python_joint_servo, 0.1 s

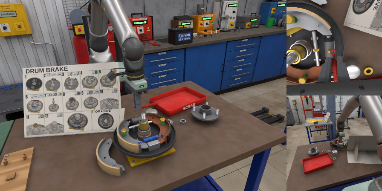R joints -1 41 4 88 -3 50 93, 622 30 124, 1 0 -100, -100 -4 -1, 11. Torso joints 586. Camera 1232 -169 487, -84 31 -44, 37 93 -6
arm.servo_j([-0.010, 0.721, 0.062, 1.541, -0.058, 0.874, 1.627])
arm.gripper.move(0.011)
torso.move(0.586)

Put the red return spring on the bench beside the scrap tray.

arm.servo_j([-0.076, 0.650, 0.064, 1.675, -0.058, 0.817, 1.681])
arm.gripper.move(0.000)
